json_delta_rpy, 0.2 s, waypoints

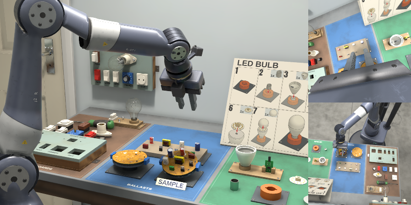R 541 -161 186, 50 15 -85, 27 -96 -1, 27. Camera -450 -854 561, 74 61 -29, 63 -77 -1

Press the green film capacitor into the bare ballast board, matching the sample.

{"arm": {"position": {"x": 19.7, "y": -1.8, "z": -47.5}, "rotation": {"roll": -0.5, "pitch": 0.6, "yaw": 0.0}}}
